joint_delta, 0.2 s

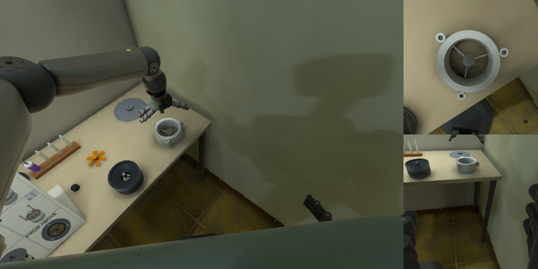R joints -65 -4 53 129 -72 33 86, 180 -278 227, 80 55 -23, 58 -81 10, 126, tips 0 -75 145, 23 74 147, 0 74 147, -23 74 147. L joints 89 14 -109 67 -65 -7 -119, 675 96 171, 26 3 -97, 10 -99 0, 126, tips 0 102 125, 23 -98 133, 0 -101 130, -23 -98 133. Torso joints 896. Base. Camera 124 -9 774, 57 -6 -82, -11 -99 0

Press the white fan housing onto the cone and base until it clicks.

R500500500500500500501500 L481492492481518495492499t500491508i500505501m500509506r500505501 B500500500
